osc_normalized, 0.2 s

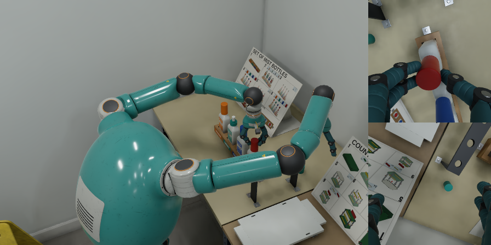R 585 -359 1033, 1 -1 -100, -21 98 -1, 126, tips 0 -74 146, 12 74 147, -12 73 147. L 498 -133 962, 4 -3 -100, -79 61 -5, 24, tips 0 22 146, 12 -19 147, -12 -20 146. Base. Camera -435 -943 2078, 45 63 -63, 77 -63 -8

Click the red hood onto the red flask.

[0.041, 0.056, -0.056, 0.006, 0.003, -0.123, -0.73, 0.000, 0.066, 0.000, 0.000, -0.062, 0.000, 0.000, -0.061, 0.000, 0.000, 0.000, 0.000, -0.001, -0.001, -0.007, 0.84, 0.000, 0.042, 0.014, 0.000, -0.038, 0.010, 0.000, -0.029, 0.007, 0.000, 0.000, 0.000]
